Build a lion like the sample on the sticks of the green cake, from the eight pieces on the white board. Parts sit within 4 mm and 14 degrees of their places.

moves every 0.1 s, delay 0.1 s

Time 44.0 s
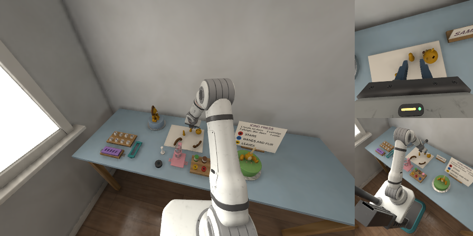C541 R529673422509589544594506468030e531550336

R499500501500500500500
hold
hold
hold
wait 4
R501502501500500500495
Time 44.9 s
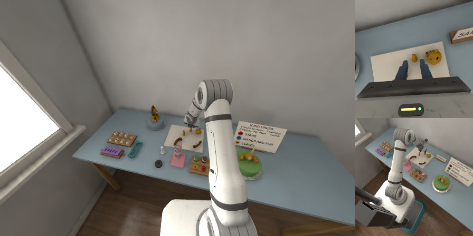C541 R528673422508589544595507468030e530550336

R501506503
R502513507500499500500
R502517509
R502519509500499500500
R501518507
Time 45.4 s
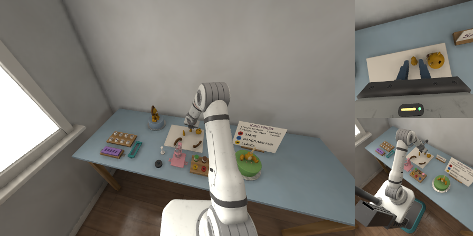C541 R529679425508589544595507469025e531554340

R501513504
R501508502
R500503501
hold
hold
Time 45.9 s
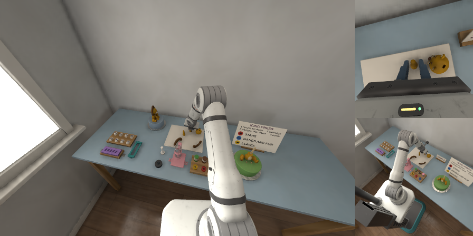C541 R530684427508589544595507469025e531559344

R500499500500500500487
hold
hold
hold
hold
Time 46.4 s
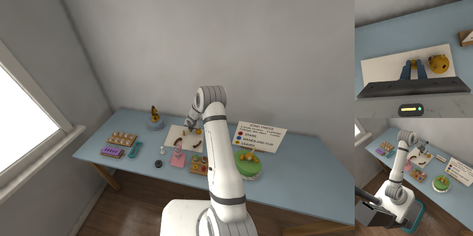C541 R530684427508589544595507469014e531559343

hold
hold
R500500500
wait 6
R500494500
R500487499
R502475498501500500500
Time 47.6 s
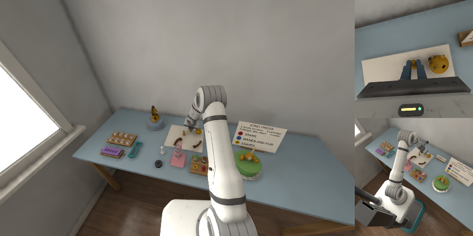C541 R530682427508589544595507469013e531557342

R505465496502499500500
R511462488503498499500
R518465480503496498500
R525473472502493497500
R530483466501492496500
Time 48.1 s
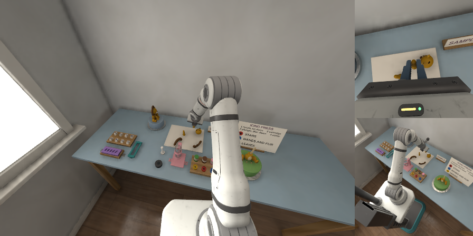C541 R537664419507587549597505476013e536543329

R533490462500492496500
R534493461500492497500
R532495462500492498500
R530496464499493498500
R530496464499494499500
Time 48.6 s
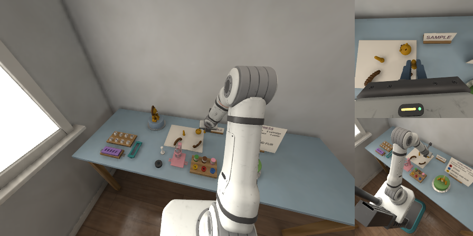C541 R555660399504587550600500491013e546533316

R532495462499494500500
R534494460499495500500
R534494459499495500500
R534495460499496500500
R534495460499497500500
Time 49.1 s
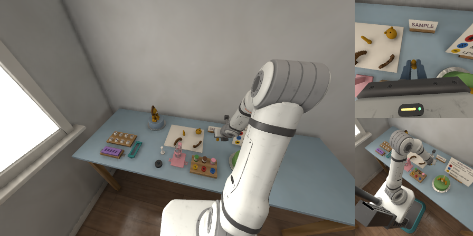C541 R572657380500587549600500500013e554528305

R534494460499497501500
R534494460
R535495460499498501500
R535495460
R535495460499499500500
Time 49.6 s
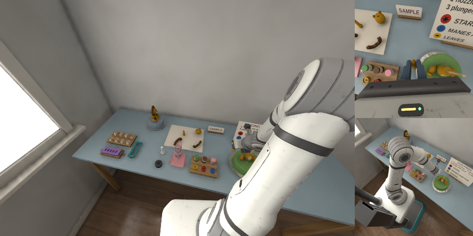C541 R591654358496587548600502505013e562524292

R536495461498499500500
R536500465498500501500
R535507472498502502500
R532515483497503502500
R527522494497502502500
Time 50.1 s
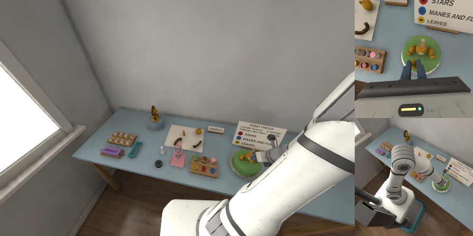C541 R610654339494589546600504504013e570524284

R518522501498501502500
R511516504
R505508504
R501503502
hold
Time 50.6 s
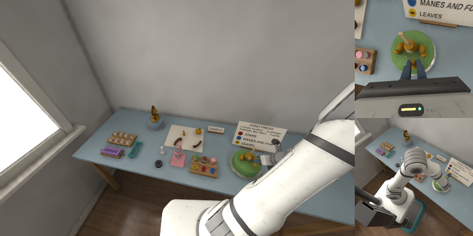C541 R618663340493589544600507503013e582530289

hold
hold
hold
R500501505500499500500
R499502510500497500500
R499504513500496499500
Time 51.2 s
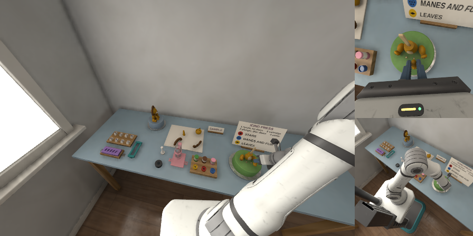C541 R617663342492590544600506505013e582531290

R498505512500497499500
R499506507
R500507503
R500507501
R500507500
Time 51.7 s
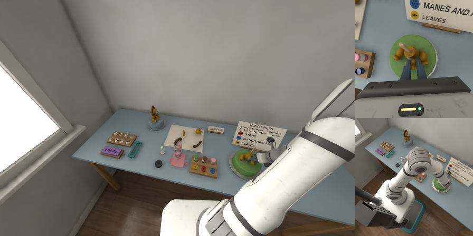C541 R617667346492590544600506507013e584533294

R500505500
R500504500
hold
hold
hold
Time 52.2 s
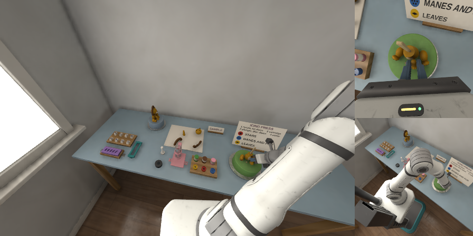C541 R617669346492590544600506507014e586534295

R500500500
hold
hold
hold
R500500500500500500505
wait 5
R501495498
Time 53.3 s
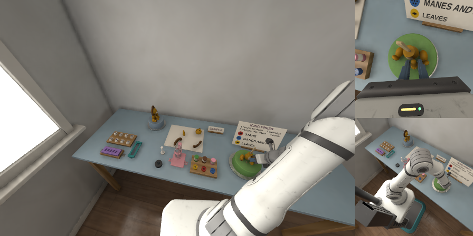C541 R617669346492590544600506507019e586534295

R501489494
R501478489
R500470487500500500512
R494466489
R487469494500499500500
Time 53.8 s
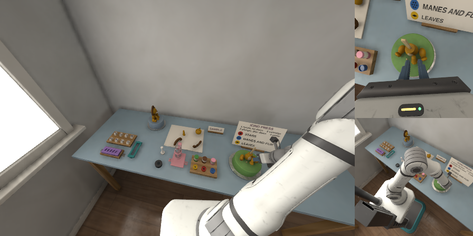C541 R617658341492589544600505507019e577527286

R478478505500498500500
R470489515499497500500
R464500524499496500500
R460506529500496500500
R458510531501495500500
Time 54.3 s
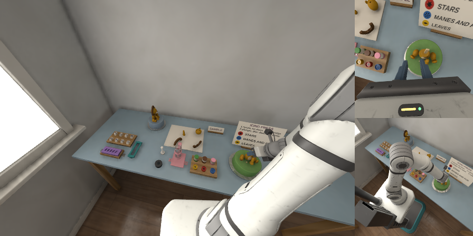C541 R604650346491590543599505511031e567523285

R458511531501495500500
R459511531500495500500
R459511532500495500500
R458510532500495500500
R458510532501495499500
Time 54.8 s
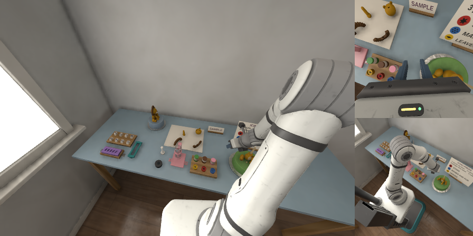C541 R579657365487590542598504521031e560526299

R459510531501495499500
R459510531500495500500
R459510532500495500500
R459511532501495500500
R458510532501495500500
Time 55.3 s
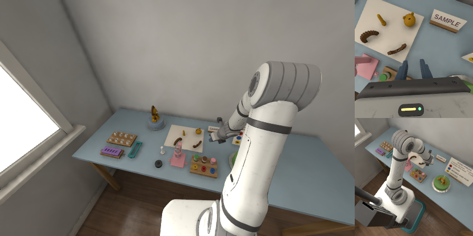C541 R556663382484590540595503530031e551531313

R459510532501495500500
R459510532500494500500
R459510532500495500500
R459510532501495500500
R460510531501496500500
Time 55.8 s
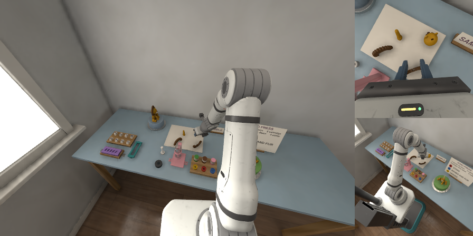C541 R532669399481590539592502539031e540539326

R464508528500497500500
R469507524500498500500
R478504516
R487502510
R494500505
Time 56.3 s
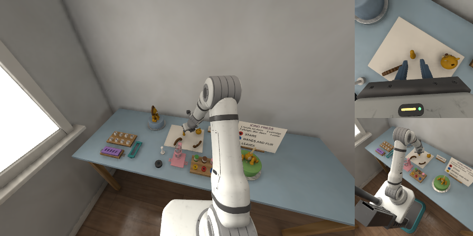C541 R517673411480590538590502543031e533546332

hold
hold
R501500499
hold
hold
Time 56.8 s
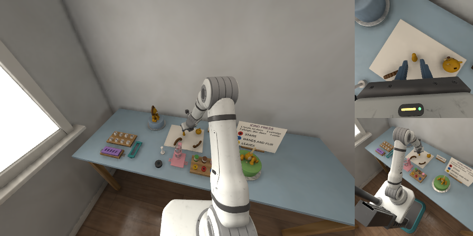C541 R515673412479590539590502543031e532546333

R499502502500500500495
R498506504
R497512507500499499500
R496517509
R496518509
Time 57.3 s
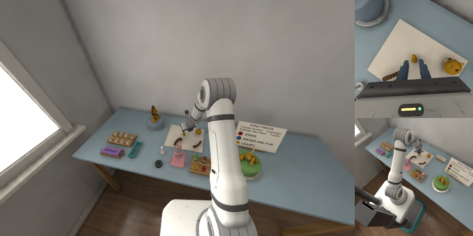C541 R514677414480590538590502544026e531551337

R497518506501500500500
R498513504
R499508503
R499503501
hold
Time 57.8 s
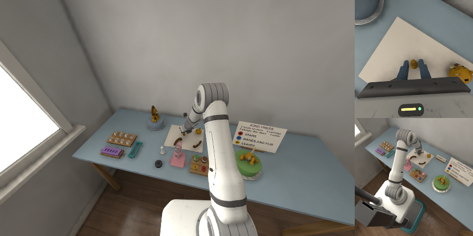C541 R513684417480590539590501544026e530555341

R500499500
R500500500500500500486
R500500500
hold
hold
hold
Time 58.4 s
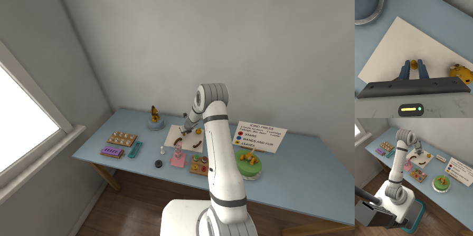C541 R513684417480590539590501544015e530555341

hold
hold
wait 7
R500494500
R501487499
R504477496
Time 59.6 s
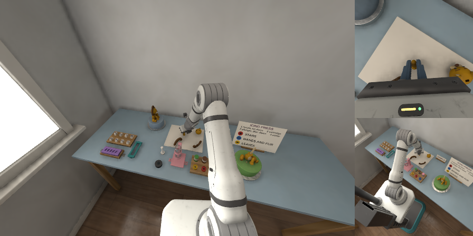C541 R513683417480590539590501544013e531554339

R509471493500501500500
R520473487500503500500
R531481480500504500500
R541487478500507500500
R547491479500509500500
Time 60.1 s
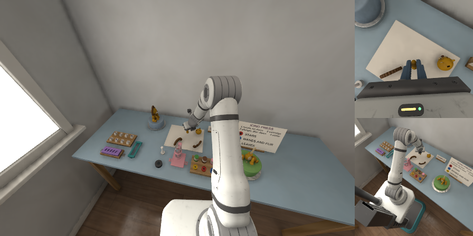C541 R524670410482590540592501539013e538543329

R550493479500510500500
R550494479500510500500
R549494477500509499500
R547494475500508499500
R545494471500508500500
